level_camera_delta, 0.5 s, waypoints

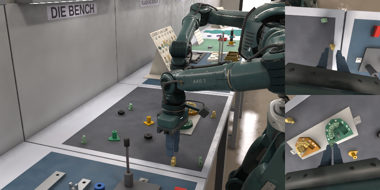R 136 412 1092, 1 100 0, -57 1 -82, 7. L 84 443 786, 0 100 0, -52 0 -85, 22. Base. Camera 1355, 0 33 95, 100 1 0

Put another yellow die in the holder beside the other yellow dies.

R500524500500500500493 L500515501 B500500500
